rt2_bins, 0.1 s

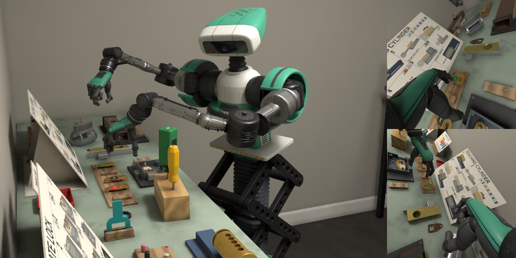R 365 -442 180, 1 -1 -100, 95 32 1, 30, tips 16 16 107, 16 78 108, 6 44 74, -10 41 66, -22 39 59. L 487 -169 78, 1 -5 -100, -40 92 -5, 82, tips 15 2 125, 24 -95 126, 6 -95 125, -10 -40 65, -21 -39 60. Base. Camera 1436 1102 577, -69 -67 -26, -69 72 -1

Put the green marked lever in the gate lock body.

0 128 128 128 128 128 128 177 128 128 128 128 128 128 128 128 128 128 128 128 128 128 128 132 119 128 129 128 150 37 128 128 128 128 128 128 128 128 128 128 128 128 128 128 128 128 128 128
